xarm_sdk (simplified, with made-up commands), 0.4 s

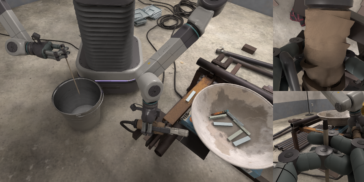R 424 -148 558, 15 99 4, 99 -15 -2, 0, tips 0 23 97, 12 -5 131, -12 -5 131. L 720 208 363, 27 7 -96, -87 44 -22, 12, tips 0 23 142, 12 -9 143, -12 -4 143. Camera 1063 94 1047, -64 8 -76, 5 100 6
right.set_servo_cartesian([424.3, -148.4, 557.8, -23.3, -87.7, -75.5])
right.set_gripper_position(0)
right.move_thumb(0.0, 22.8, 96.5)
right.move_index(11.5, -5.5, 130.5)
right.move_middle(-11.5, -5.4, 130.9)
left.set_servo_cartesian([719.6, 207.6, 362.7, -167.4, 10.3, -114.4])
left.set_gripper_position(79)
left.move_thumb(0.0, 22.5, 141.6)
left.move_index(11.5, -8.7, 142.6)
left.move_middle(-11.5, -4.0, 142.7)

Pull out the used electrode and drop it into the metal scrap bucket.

right.set_servo_cartesian([424.7, -150.9, 478.5, -74.3, -88.7, -25.0])
right.set_gripper_position(4)
right.move_thumb(0.0, 22.3, 103.8)
right.move_index(11.5, -15.2, 122.3)
right.move_middle(-11.5, -15.3, 122.2)
left.set_servo_cartesian([725.4, 195.6, 356.4, -167.4, 5.5, -127.5])
left.set_gripper_position(0)
left.move_thumb(0.0, 2.8, 132.8)
left.move_index(11.5, -3.3, 140.6)
left.move_middle(-11.5, 6.3, 138.7)
